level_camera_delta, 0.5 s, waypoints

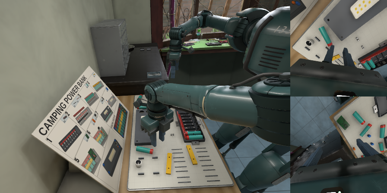R 152 362 856, 0 100 0, -32 0 -95, 110. L 23 444 417, 0 100 1, 78 0 63, 29. Base. Camera 499, -3 52 85, 100 5 0

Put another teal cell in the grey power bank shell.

R500500500 L465504483499431500500 B500500500
